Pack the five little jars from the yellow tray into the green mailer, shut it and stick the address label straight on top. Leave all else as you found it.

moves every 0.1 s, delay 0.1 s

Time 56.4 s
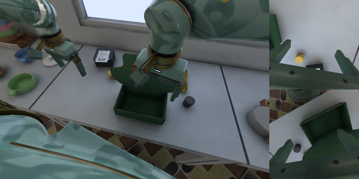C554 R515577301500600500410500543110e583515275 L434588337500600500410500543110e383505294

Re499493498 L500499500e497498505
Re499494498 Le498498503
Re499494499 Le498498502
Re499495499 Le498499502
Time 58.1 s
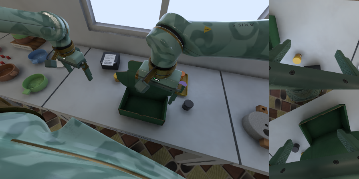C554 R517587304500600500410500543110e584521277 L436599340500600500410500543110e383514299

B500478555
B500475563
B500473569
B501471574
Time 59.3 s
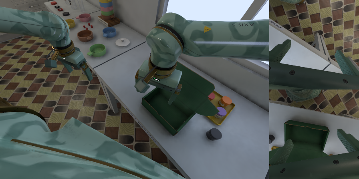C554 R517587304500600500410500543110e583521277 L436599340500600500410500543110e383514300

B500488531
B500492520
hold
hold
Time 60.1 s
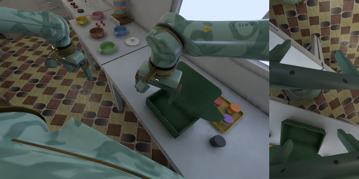C554 R517587304500600500410500543110e584521277 L436599340500600500410500543110e383514300

R507491496489520512497
R513485496484530517500
R517481495479537521500
R520479495476539523500
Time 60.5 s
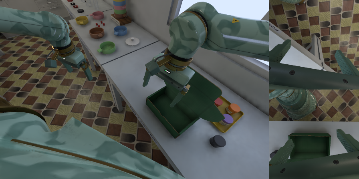C554 R523580302467592481443496582107e597530271 L436599340500600500410500543110e383514299

R523478497475539524495
R526476499474538524500
R530475501472537525500
R533475503473536526500
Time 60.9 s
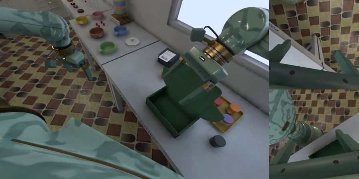C554 R533571302430568479487518598102e614545256 L436599340500600500410500543110e383514299

R535476505473536527495
R537476508474536529500
R538477511475536529500
R539478514475536529500
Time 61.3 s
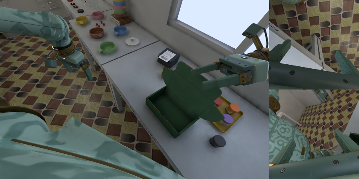C554 R551559307404524511524562575097e624557235 L436599340500600500410500543110e383514300

R540480517476536530495
R542483520476535532500
R543487521476535532500
R544494522476535532500
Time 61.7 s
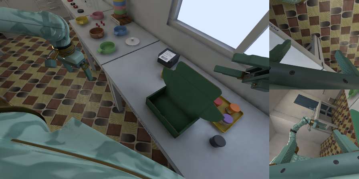C554 R567553314415497552520590538092e627564215 L436599340500600500410500543110e383514300

R542500520478532530500
R527502512486520520500
R510501504495507507497
hold
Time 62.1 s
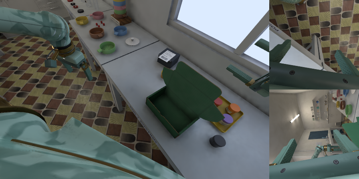C554 R579554320436489576500599514089e627565207 L436599340500600500410500543110e383514300

hold
R499499500
hold
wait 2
R520508506490514514497
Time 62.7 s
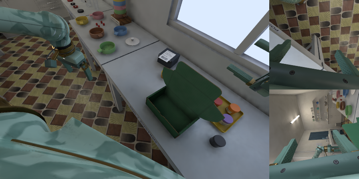C554 R579553320436489576500599514089e627565207 L436599340500600500410500543110e383514300

R540518512479528528500
R548528509475532533497
R548537504475533533496
R545546497475533533500
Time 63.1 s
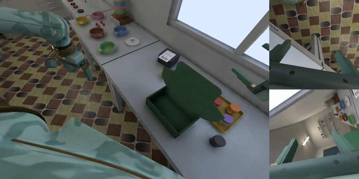C554 R598565324478500598457590490082e627563200 L436599340500600500410500543110e383514300

R542553490474534533500
R537558483474534532500
R532562478475535532494
R526563474476535532500
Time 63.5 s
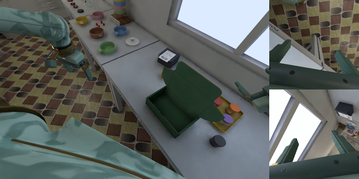C554 R613586319515532594420559492076e626566199 L436599340500600500410500543110e383514300

R521563471476536532497
R513559471478537530500e492518518
R506557473478538530497e490519524
R498549479480537529500e488520529
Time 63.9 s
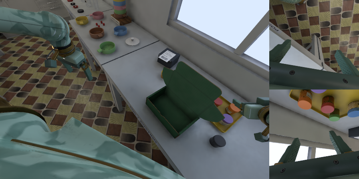C554 R621612307534571562406520528070e623574205 L436599340500600500410500543110e383514300

R491541484483535526500
R489529490486527520500
R490517495490519513500
R494507498495510506500
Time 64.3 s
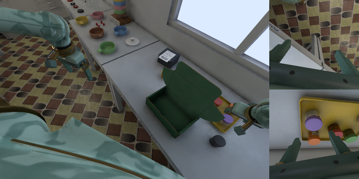C554 R618628301526592528425501566070e618580216 L436599340500600500410500543110e383514300

R497502499498503502497
R499500499500500501497
R500500500
hold
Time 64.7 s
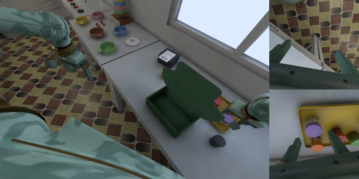C554 R616629301524594525429500570067e618580217 L436599340500600500410500543110e383514300

hold
hold
R502508500
R503516501
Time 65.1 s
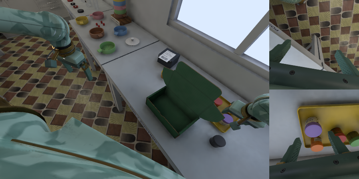C554 R617631301524594525428500570067e617581217 L436599340500600500410500543110e383514300

R504521503
R505521505
R505520505
R504517504
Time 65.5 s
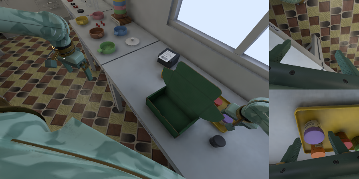C554 R619640303523594524428500570067e615584218 L436599340500600500410500543110e383514300

R502509502
R501502500
hold
R500499499500500500473
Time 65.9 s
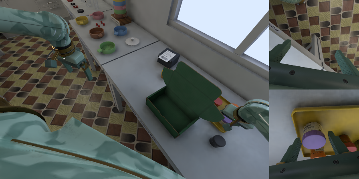C554 R620642304523594525428500570067e614584218 L436599340500600500410500543110e383514300

hold
R500500500
hold
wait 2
R500483499
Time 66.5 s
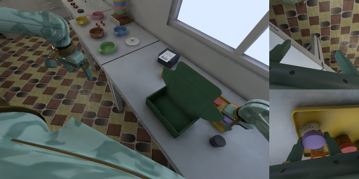C554 R620642304524594524428500570049e614584218 L436599340500600500410500543110e383514300

R499467496
R496459486500501500500
R492460474
R488469463499502500500
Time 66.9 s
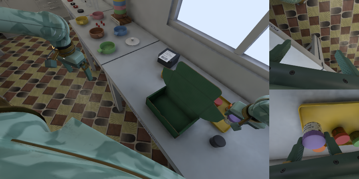C554 R618627298524594525429499570049e619579213 L436599340500600500410500543110e383514300

R483479456499503500500
R473485458
R464488465499502500500
R456492476499503500500
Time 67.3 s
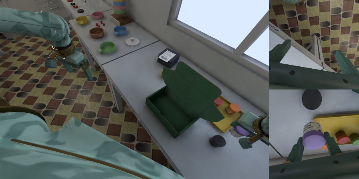C554 R607619281525594524431500573049e623573202 L436599340500600500410500543110e383514300

R450496487499503500500
R448498500499503500500
R448500510500503500500
R451501519500503500500
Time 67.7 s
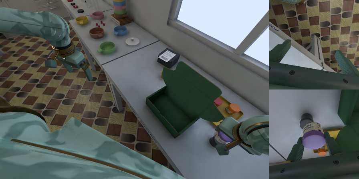C554 R585618280527594522435500576049e618581214 L436599340500600500410500543110e383514300

R454501525500503501500
R457501530500502501500e481499557
R459501533500502500500e482487559
R461501535500502501500e480483555
